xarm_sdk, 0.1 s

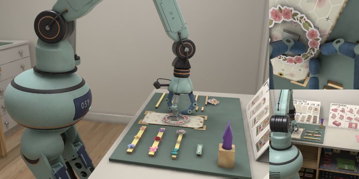R 443 54 16, -4 -9 -100, 14 99 -9, 26, tips 0 -23 132, 18 11 132, -17 10 132. Base. Camera 588 -985 446, -28 91 -30, 96 28 -2
arm.set_servo_cartesian([442.6, 54.4, 16.0, -174.8, -1.5, 172.1])
arm.set_gripper_position(156)
arm.move_thumb(0.0, -23.4, 132.4)
arm.move_index(17.6, 10.6, 132.1)
arm.move_middle(-16.8, 9.6, 131.9)
base.move(0.0, 0.0, 0.0)

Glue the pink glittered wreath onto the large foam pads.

arm.set_servo_cartesian([442.6, 54.5, 15.9, -174.8, -1.5, 172.1])
arm.set_gripper_position(172)
arm.move_thumb(0.0, -22.9, 132.3)
arm.move_index(19.6, 11.3, 132.2)
arm.move_middle(-18.9, 10.8, 132.0)
base.move(-0.1, 0.2, 0.0)
